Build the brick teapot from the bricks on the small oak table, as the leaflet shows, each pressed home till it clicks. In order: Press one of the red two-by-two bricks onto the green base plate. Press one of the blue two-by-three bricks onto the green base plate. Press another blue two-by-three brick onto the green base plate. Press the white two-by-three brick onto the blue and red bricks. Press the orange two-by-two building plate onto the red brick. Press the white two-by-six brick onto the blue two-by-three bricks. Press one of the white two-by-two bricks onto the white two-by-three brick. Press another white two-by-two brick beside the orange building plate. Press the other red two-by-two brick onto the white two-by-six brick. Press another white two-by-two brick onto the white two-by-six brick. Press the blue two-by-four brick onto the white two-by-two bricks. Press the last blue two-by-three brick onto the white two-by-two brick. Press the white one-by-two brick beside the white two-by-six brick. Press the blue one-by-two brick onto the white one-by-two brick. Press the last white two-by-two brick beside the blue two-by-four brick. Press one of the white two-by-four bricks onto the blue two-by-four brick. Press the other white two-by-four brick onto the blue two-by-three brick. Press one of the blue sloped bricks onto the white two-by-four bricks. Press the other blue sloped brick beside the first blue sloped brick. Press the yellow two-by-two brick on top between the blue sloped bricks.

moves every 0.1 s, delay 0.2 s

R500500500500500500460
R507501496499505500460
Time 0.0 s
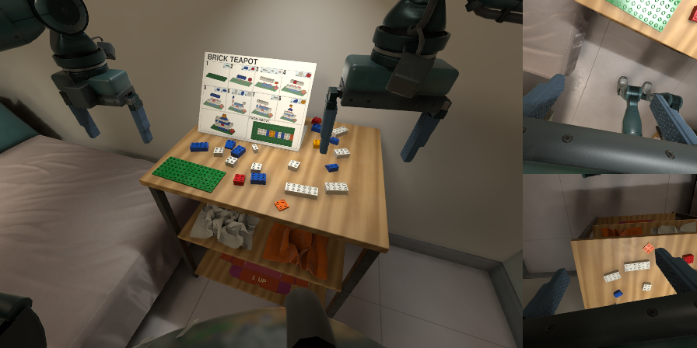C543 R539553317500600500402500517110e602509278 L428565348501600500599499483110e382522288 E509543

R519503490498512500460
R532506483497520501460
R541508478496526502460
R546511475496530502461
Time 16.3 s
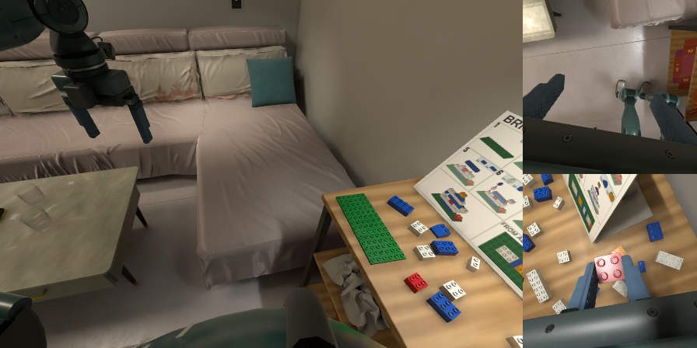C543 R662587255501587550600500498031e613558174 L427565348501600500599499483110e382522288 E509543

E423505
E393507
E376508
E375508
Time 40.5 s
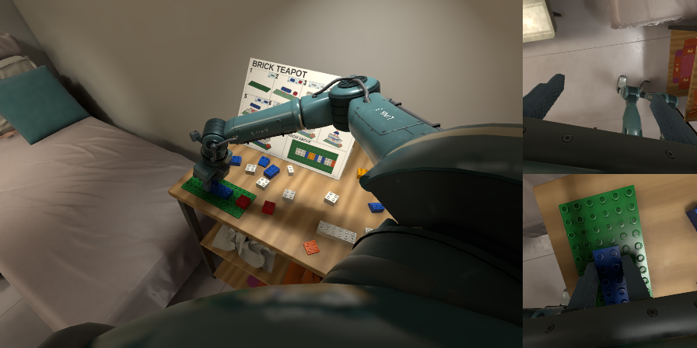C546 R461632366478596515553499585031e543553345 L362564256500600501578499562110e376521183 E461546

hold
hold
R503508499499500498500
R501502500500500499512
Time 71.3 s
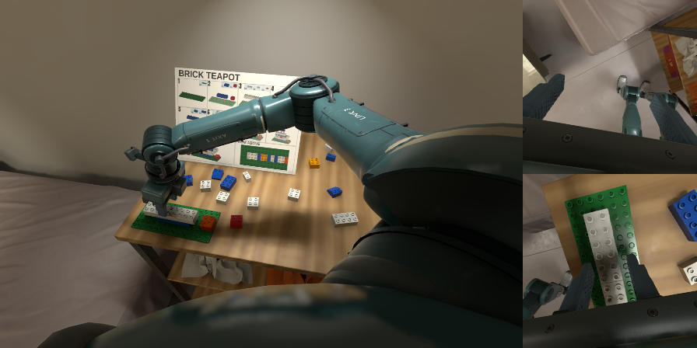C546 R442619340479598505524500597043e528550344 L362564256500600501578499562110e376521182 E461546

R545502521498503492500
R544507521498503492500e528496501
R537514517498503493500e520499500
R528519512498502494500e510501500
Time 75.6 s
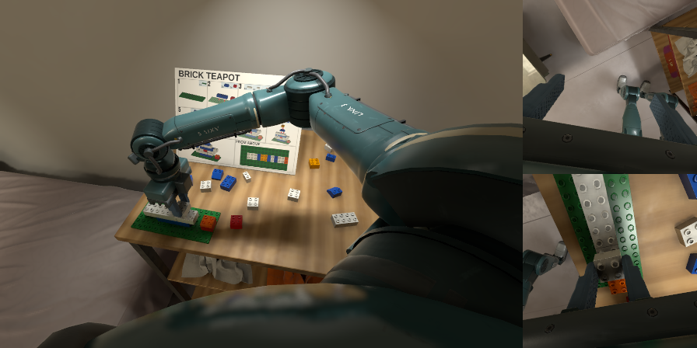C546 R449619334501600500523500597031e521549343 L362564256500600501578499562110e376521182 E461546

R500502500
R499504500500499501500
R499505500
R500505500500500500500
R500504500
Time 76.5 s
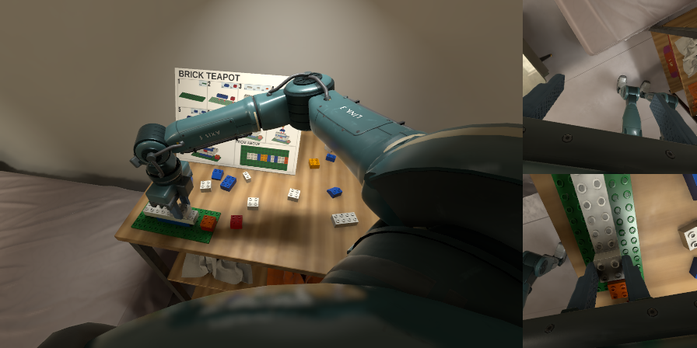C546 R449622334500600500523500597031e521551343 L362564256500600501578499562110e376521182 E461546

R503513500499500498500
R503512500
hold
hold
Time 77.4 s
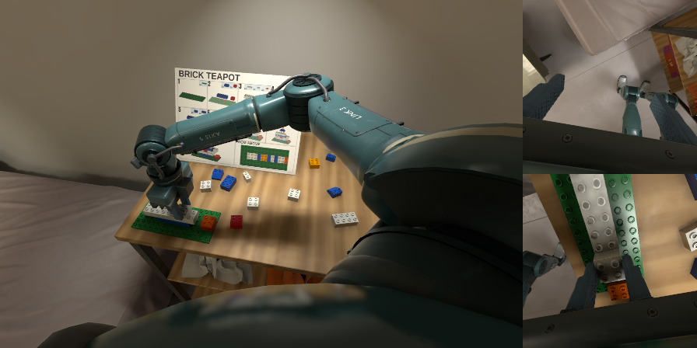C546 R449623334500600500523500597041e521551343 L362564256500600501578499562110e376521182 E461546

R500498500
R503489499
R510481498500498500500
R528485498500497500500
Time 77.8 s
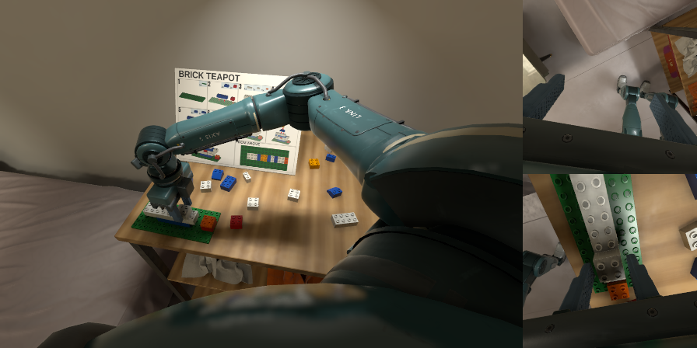C546 R450621334501600500523500597043e522550343 L362564256500600501578499562110e376521182 E461546

R546495498500496500505
R554501503500495500500
R554504509500495500500
R551506516499495500500
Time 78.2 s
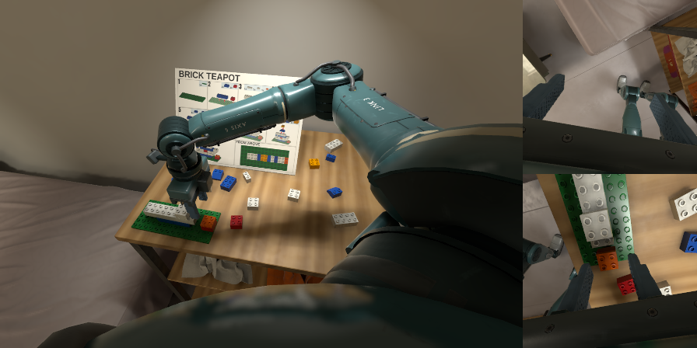C546 R467618334500600501517499599048e539547346 L362564256500600501578499562110e376521182 E461546

R548508522499495500500
R542510525500495499500
R533513525500496499500
R520515518500497500500e515498496
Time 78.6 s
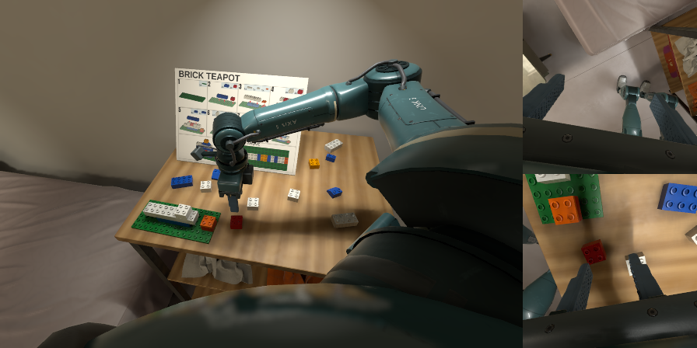C546 R488621342500600500509500600048e560546343 L362564256500600501578499562110e376521182 E461546

R510515511500498500500e504499499
R503509505e499502500
R501504501
hold
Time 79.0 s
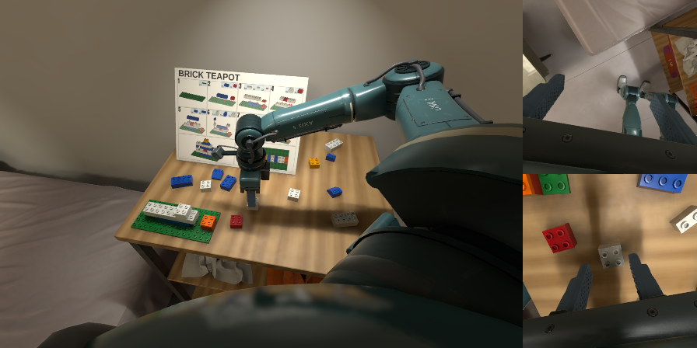C546 R494626348500600500506500600048e564546342 L362564256500600501578499562110e376521182 E461546

hold
R499505500
R499511500501500500500
R499515500
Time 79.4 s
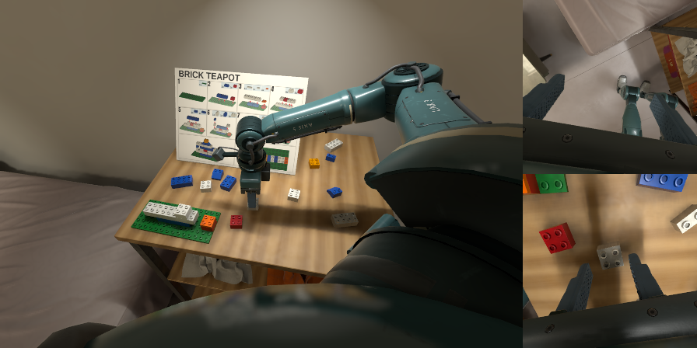C546 R494628348500600500506500600048e564547342 L362564256500600501578499562110e376521182 E461546

R499514500
R500510500
R500506500
R500503500
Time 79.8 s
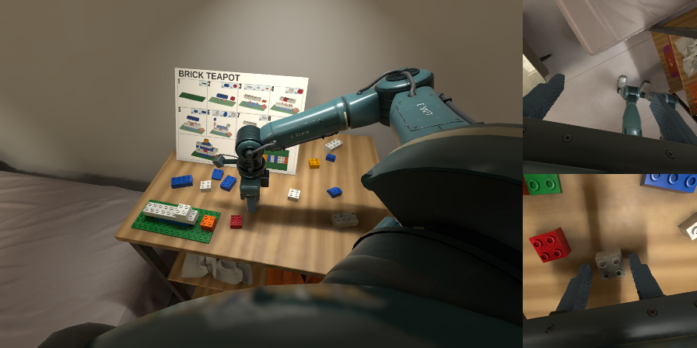C546 R494633348500600501506499600048e562549342 L362564256500600501578499562110e376521182 E461546

hold
R500500500500500500460
R500500500500500500460
R500500500500500500460
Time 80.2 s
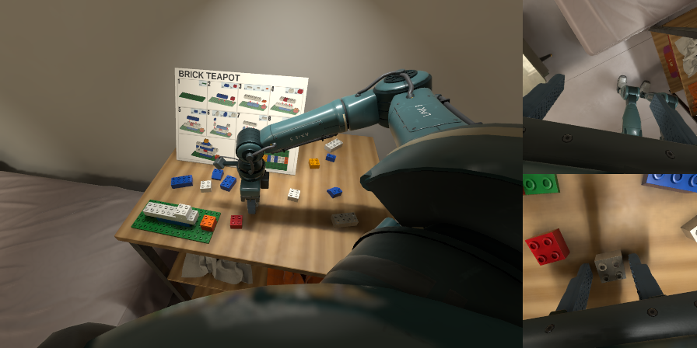C546 R494634348500600501506499600046e562549342 L362564256500600501578499562110e376521182 E461546

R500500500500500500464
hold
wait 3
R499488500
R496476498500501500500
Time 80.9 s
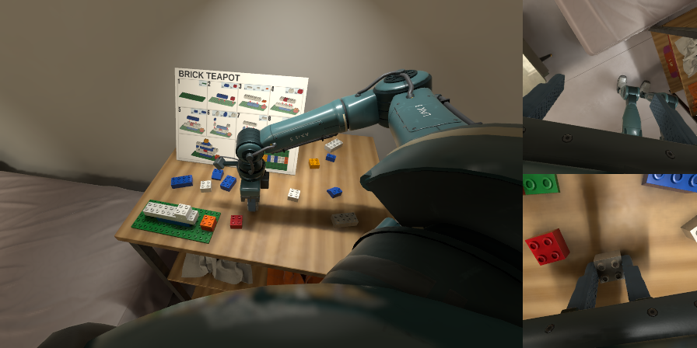C546 R494634348500600501506499600031e562549342 L362564256500600501578499562110e376521182 E461546

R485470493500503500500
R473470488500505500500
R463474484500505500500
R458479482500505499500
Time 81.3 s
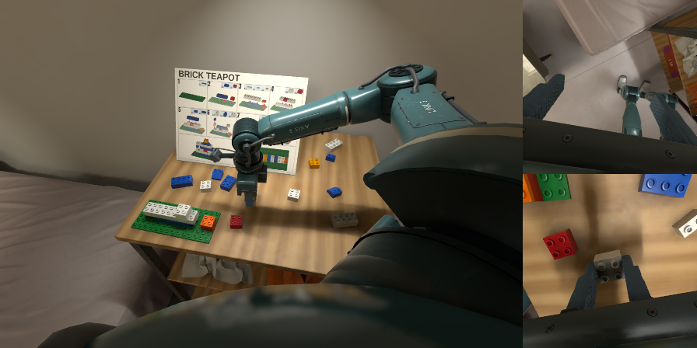C546 R487622345500600501510499599032e559546343 L362564256500600501578499562110e376521182 E461546

R456484481500505500500e457494506
R456488480500505500500e456495503
R459491482500504500500
R466496485500504500500
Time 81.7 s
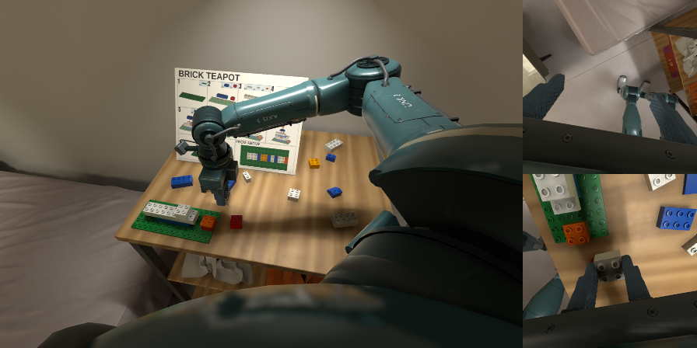C546 R470615338500600501517499599031e540544346 L362564256500600501578499562110e376521182 E461546

R478504490500503501500
R490510495500502501500
R497509499
hold
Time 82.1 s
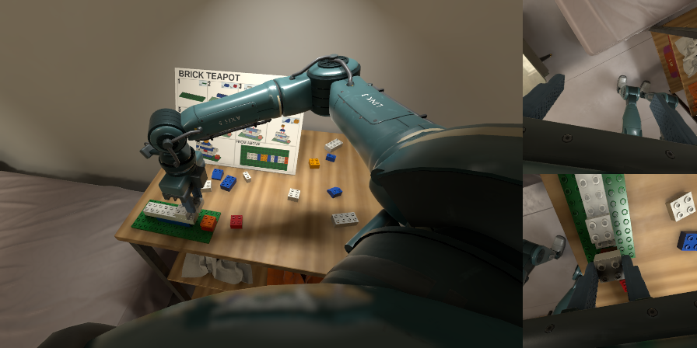C546 R457615332500600501522499597031e530546345 L362564256500600501578499562110e376521182 E461546

hold
hold
R500502500
R499505500
R498508500
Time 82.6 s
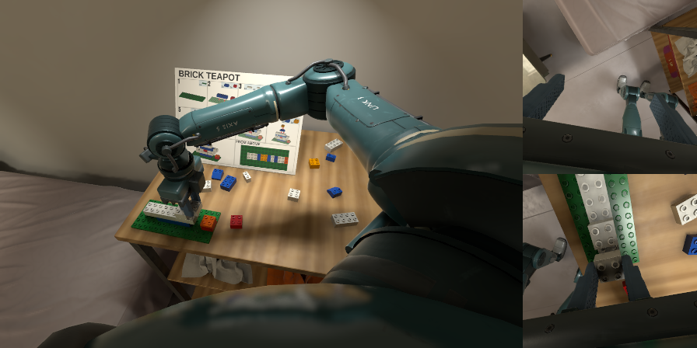C546 R457616332500600501523499597031e529547345 L362564256500600501578499562110e376521182 E461546

R499511501
R499510501
R499507500
R499506500
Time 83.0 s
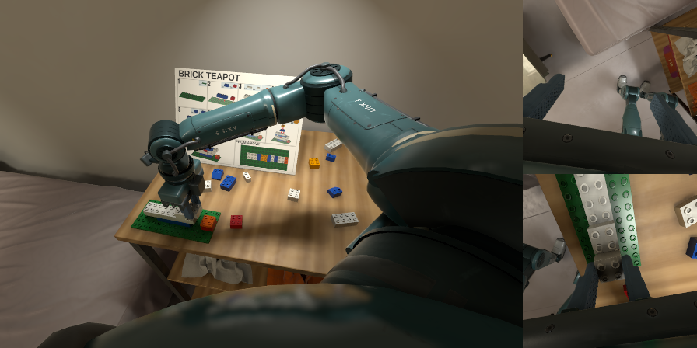C546 R457621333500600501522499597031e528549345 L362564256500600501578499562110e376521182 E461546

R500505500
R500503500
hold
hold
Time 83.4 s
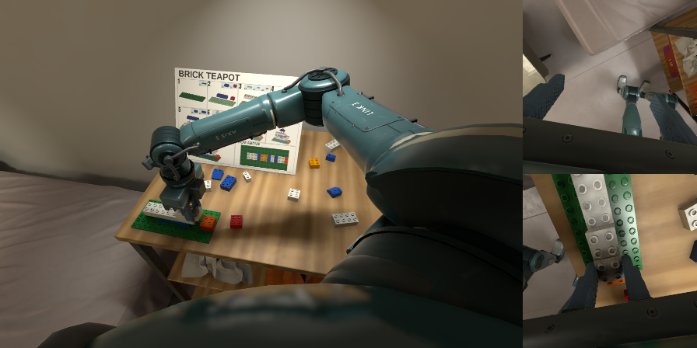C546 R456622333500600501522499597031e528549345 L362564256500600501578499562110e376521182 E461546

R501505500
R501506500
R501505500
R501504500
hold
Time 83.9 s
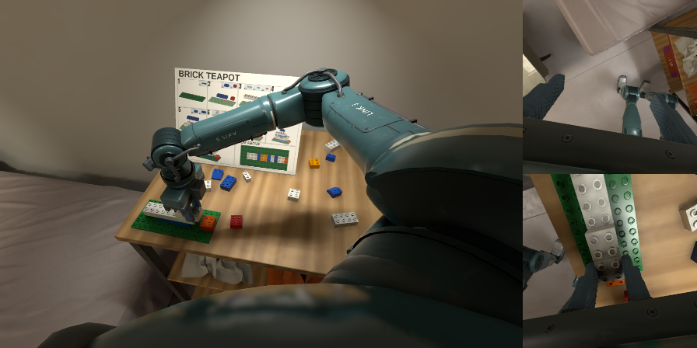C546 R456623333500600501522499597031e528550345 L362564256500600501578499562110e376521182 E461546

hold
R501503500
R501501500499501500512
hold
R500501500500500500500
hold
R500498500
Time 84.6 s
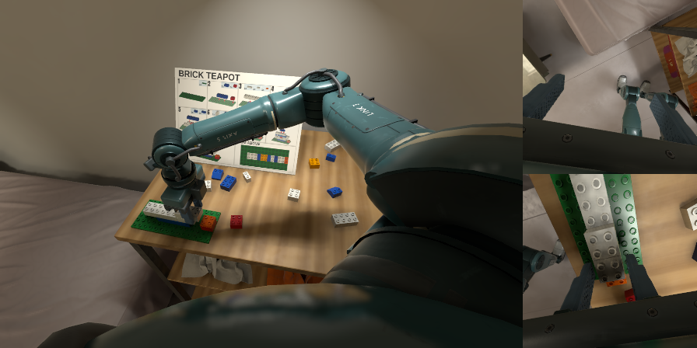C546 R456623333500600500523500597043e528550344 L362564256500600501578499562110e376521182 E461546

R501489500500499500500
R505481500500498500500
R521483501500495500500
R536491501500492500505
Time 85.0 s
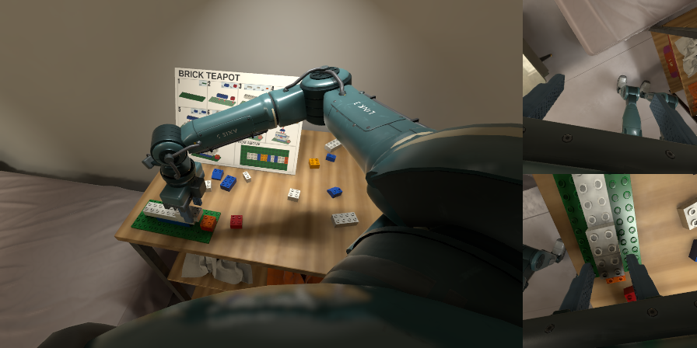C546 R459618333500600501520499598043e530548345 L362564256500600501578499562110e376521182 E461546

R545500501500491499500
R545506501499491499500
R537514501499492500500
R526519501500494500500
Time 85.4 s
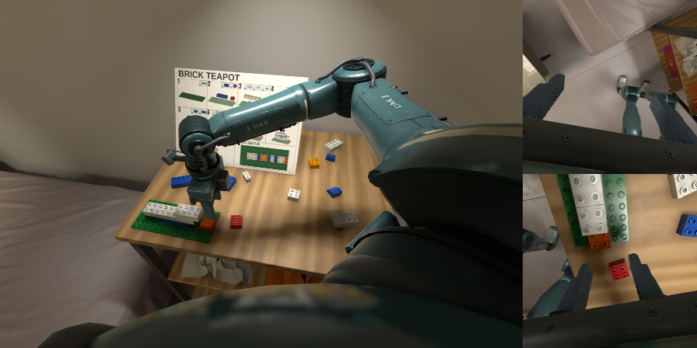C546 R475617333500600500509500600048e547546345 L362564256500600501578499562110e376521182 E461546

R514520500500496499500
R505517500500497499500
R501510500e497501500
hold
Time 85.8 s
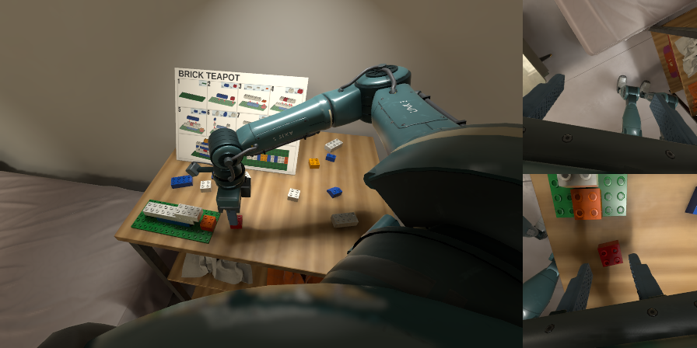C546 R483626333500600500501500600048e553549344 L362564256500600501578499562110e376521182 E461546

hold
hold
R500506500
R500512500
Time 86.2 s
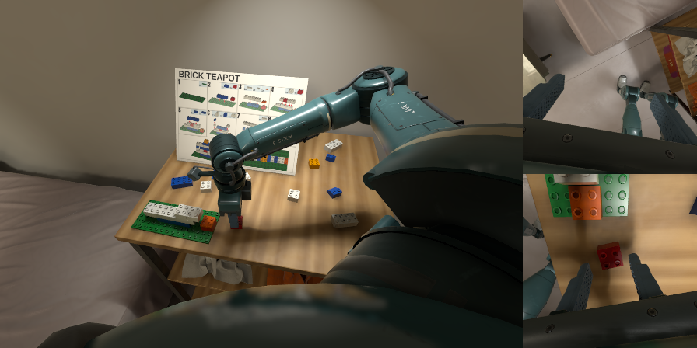C546 R483627333500600500501500600048e553549344 L362565256500600501578499562110e376521182 E461546

R500515500
R500515500
R500511500
R499506500
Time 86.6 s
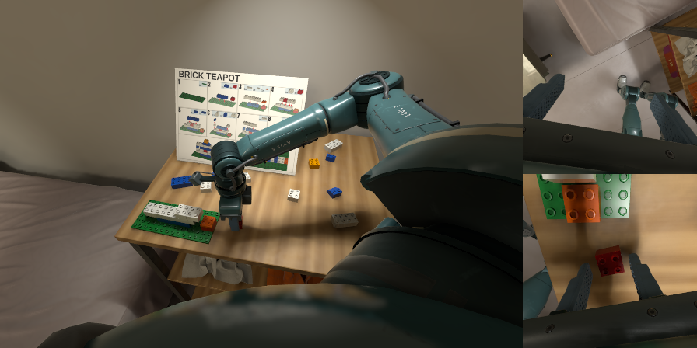C546 R483633333501600500501500600048e552552344 L362565256500600501578499562110e376521182 E461546

R500503500
hold
hold
R500500500500500500460
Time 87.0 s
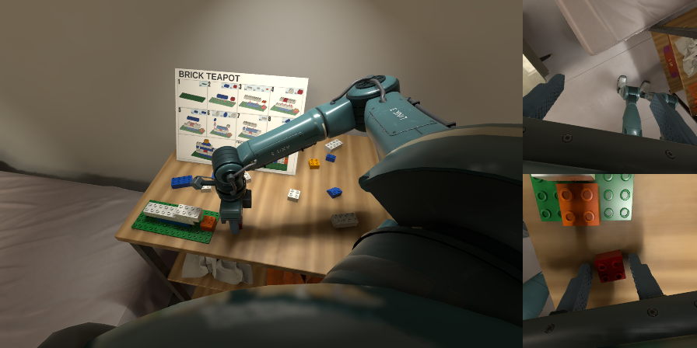C546 R483635333500600500501500600048e551553344 L362565256500600501578499562110e376521182 E461546

R500500500500500500460
R500500500500500500460
R500500500500500500464
hold
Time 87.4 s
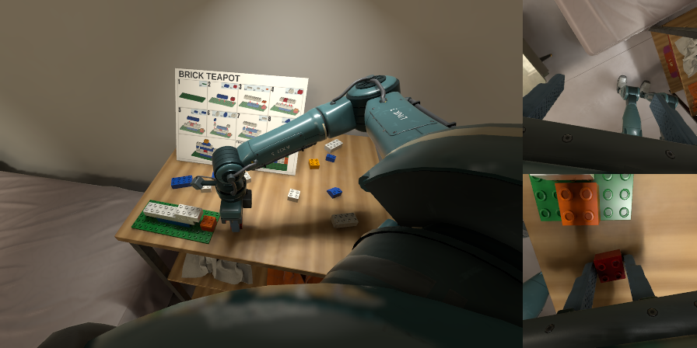C546 R483635333500600500501500600031e551553344 L362565256500600501578499562110e376521182 E461546

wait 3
R500489500
R498477500500501500500
R492467500500503500500
R484463501500504500500
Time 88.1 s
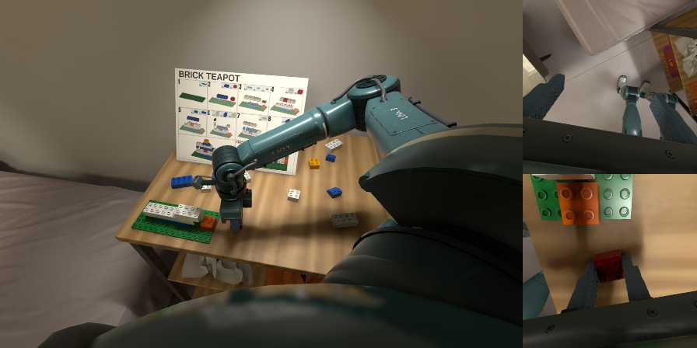C546 R483631333500600500501500600031e552551344 L362565256500600501578499562110e376521182 E461546

R472466502500505500500e476487504
R463474503500505500500e467488504
R457482503500505500500
R454489503500505500500
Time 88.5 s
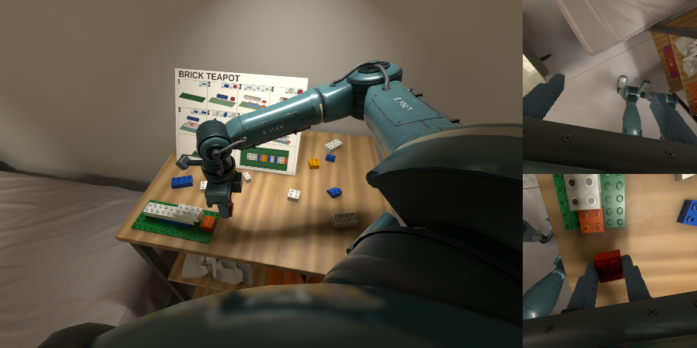C546 R473616333500600500508500600031e543545346 L362564256500600501578499562110e376521182 E461546

R452494503500505500500
R453498504500505501500
R459502503501505501500
R466505502501505501500
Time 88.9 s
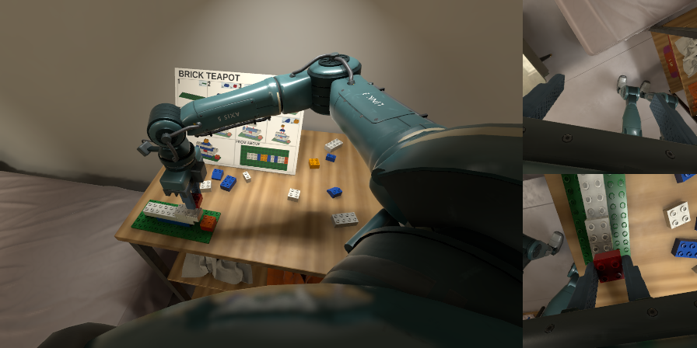C546 R453612335501600500516500599031e523545344 L362564256500600501578499562110e376521182 E461546

R479510502500504501500
R491513501
R498509501
hold
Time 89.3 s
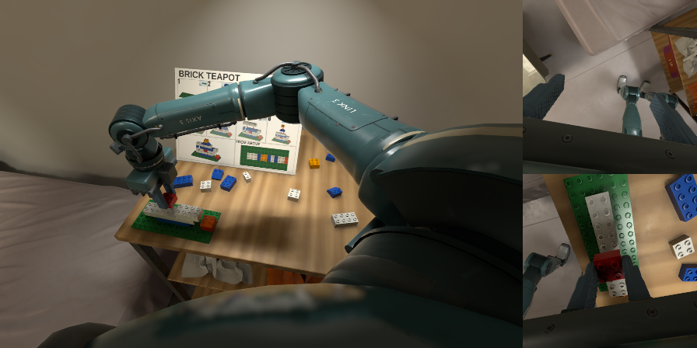C546 R441615336500600500522500598031e514547341 L362564256500600501578499562110e376521182 E461546

hold
hold
R501503499
R501505499500501499500
R501508499
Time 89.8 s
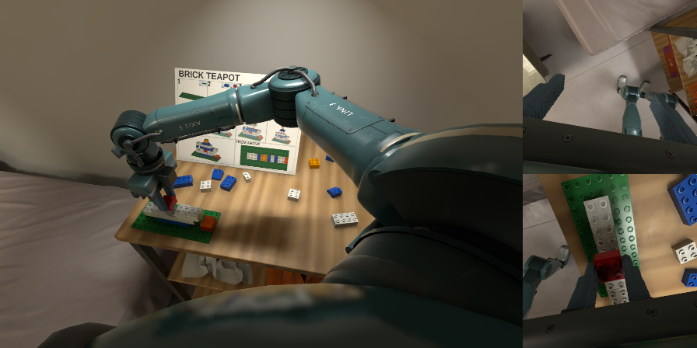C546 R440617336499600500522500598031e514548341 L362564256500600501578499562110e376521182 E461546

R501511500500500500500
R501510500
R501507500
R501505500
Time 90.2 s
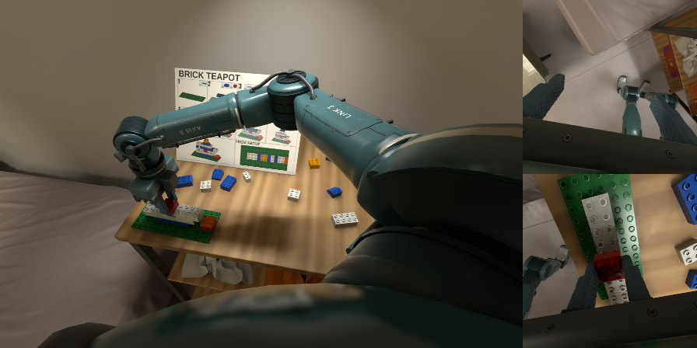C546 R441620336500600500522500597031e514550341 L362564256500600501578499562110e376521182 E461546

R500505500
R501506500
R501508500500500499500
R502512500
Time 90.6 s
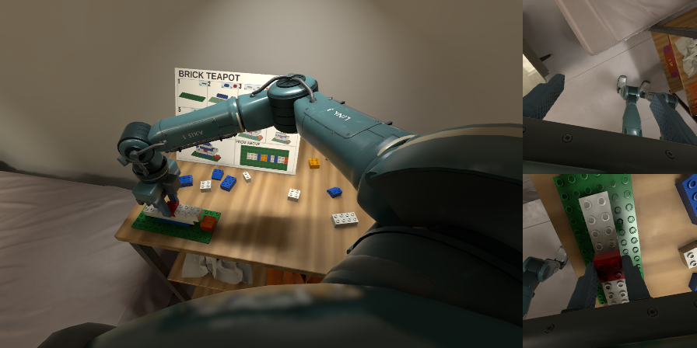C546 R441622336500600500522500597031e514551341 L362564256500600501578499562110e376521182 E461546

R503513500
hold
hold
R502507500
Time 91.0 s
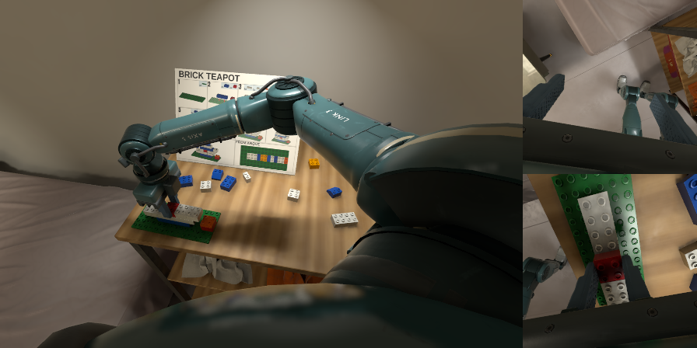C546 R441623337500600501523499597031e513551341 L362564256500600501578499562110e376521183 E461546

R501502500500500500512
R500501500
hold
hold
R500497500
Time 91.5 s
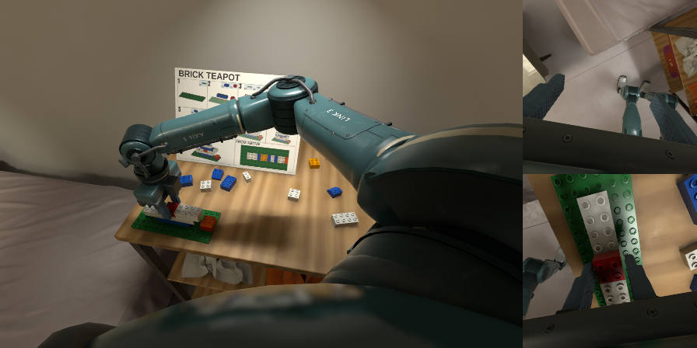C546 R441623336500600501523499597043e514551340 L362564256500600501578499562110e376521182 E461546

R500488500500499500500
R502479503500498500500
R508476515500495500500
R515478528500491500505
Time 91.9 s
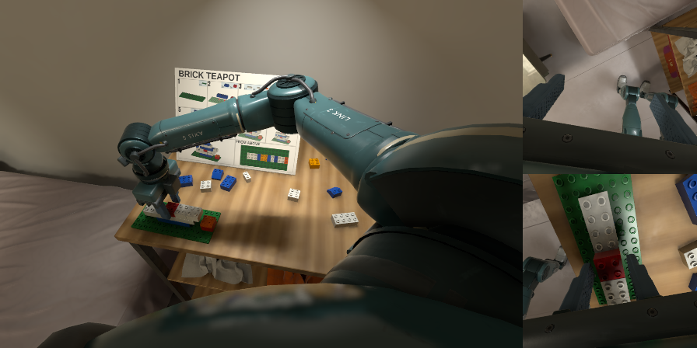C546 R441620336500600501522499598043e515549341 L362564256500600501578499562110e376521182 E461546

R519487536500490500500
R521497541500490500500
R522507541499490500500
R521516538500491500500
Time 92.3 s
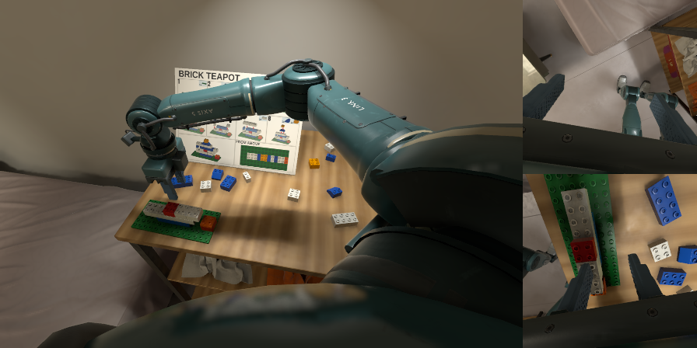C546 R448612349500600501509499600048e523545344 L362564256500600501578499562110e376521182 E461546

R515523528500492500500
R509527518500493500500
R504524508501495500500
R502519502501497500500
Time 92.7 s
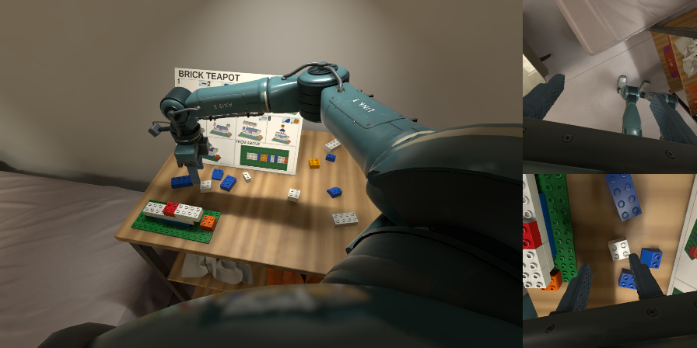C546 R457622364500600499494501600048e527550344 L362564256500600501578499562110e376521182 E461546

R500510500500499500500
hold
hold
hold
